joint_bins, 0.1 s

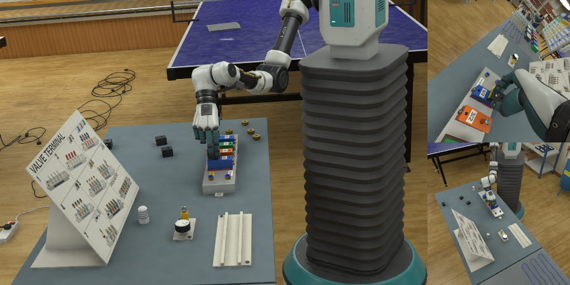R joints 37 2 78 20 -81 -28, 616 -190 97, 1 0 -100, 86 51 1, 22, tips 16 28 124, 23 65 126, 7 65 125, -10 43 56, -22 42 51. Torso joints 372. Base. Camera 2030 822 795, -76 -54 -36, -55 83 -9

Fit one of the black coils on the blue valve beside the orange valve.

128 128 127 128 129 128 19 127 127 128 128 128 128 128 128 128 128 128 128 128 128 128 128 128 128 128
